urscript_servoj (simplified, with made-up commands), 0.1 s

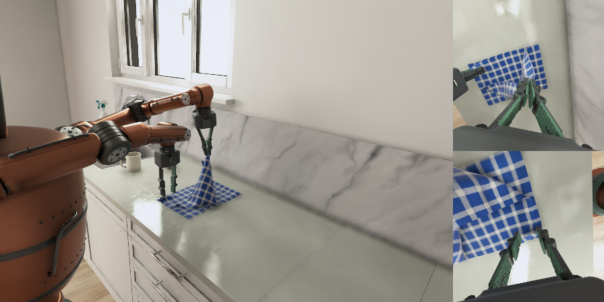R joints 126 -21 -111 28 -36 78 110, 408 383 962, 0 0 -100, -71 -71 0, 40. L joints 71 86 -43 104 95 -106 -38, 571 482 1118, 10 10 -99, 95 28 12, 3. Torso joints 367. Camera 644 -746 1524, 1 95 -31, 100 0 5
right: servoj([2.1937, -0.3720, -1.9319, 0.4950, -0.6298, 1.3685, 1.9171])
right: rq_move(180)
left: servoj([1.2450, 1.5020, -0.7449, 1.8101, 1.6498, -1.8481, -0.6554])
left: rq_move(250)
set_torso([0.367])

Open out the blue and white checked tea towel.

right: servoj([2.1773, -0.3874, -1.9432, 0.4736, -0.6334, 1.3635, 1.9106])
left: rq_move(245)
